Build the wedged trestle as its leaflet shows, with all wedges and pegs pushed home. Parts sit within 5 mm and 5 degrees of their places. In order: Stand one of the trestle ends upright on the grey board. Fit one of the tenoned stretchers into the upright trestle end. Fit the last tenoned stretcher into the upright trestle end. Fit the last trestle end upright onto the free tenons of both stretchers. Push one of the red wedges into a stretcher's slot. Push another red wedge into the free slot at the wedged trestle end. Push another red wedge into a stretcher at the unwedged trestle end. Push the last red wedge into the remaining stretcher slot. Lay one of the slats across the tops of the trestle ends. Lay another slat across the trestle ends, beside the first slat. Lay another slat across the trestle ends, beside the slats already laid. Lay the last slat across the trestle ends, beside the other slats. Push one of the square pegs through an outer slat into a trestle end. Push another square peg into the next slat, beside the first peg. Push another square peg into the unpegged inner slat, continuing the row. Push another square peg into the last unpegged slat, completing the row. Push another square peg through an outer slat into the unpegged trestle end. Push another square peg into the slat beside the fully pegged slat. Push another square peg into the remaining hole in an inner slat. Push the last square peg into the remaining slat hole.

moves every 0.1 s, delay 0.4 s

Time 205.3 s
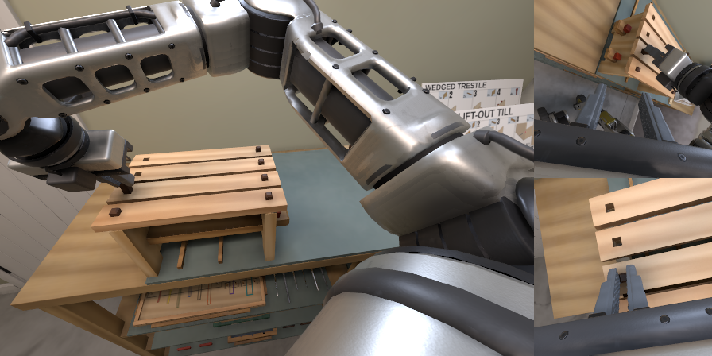C540 R432562318492586550599501514011e500506325 L403536277542572555575438523044e381527182

R500503500499500500512
hold
hold
hold
R501500501
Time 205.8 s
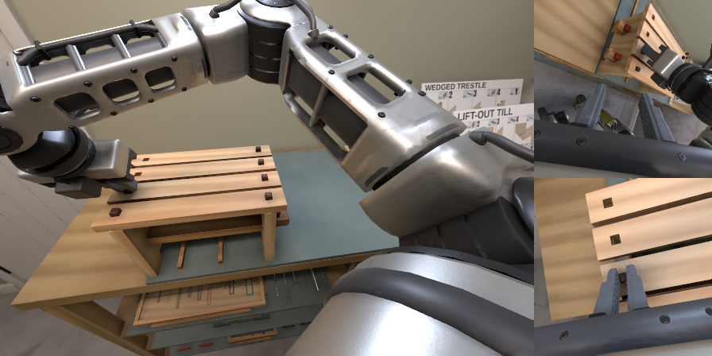C540 R432565318491586550599502514011e499507325 L403536277542572555575438523044e381527182

R501489501
R503477502
R516472510e520484505
R532475520e537485513
R542486528e546494518
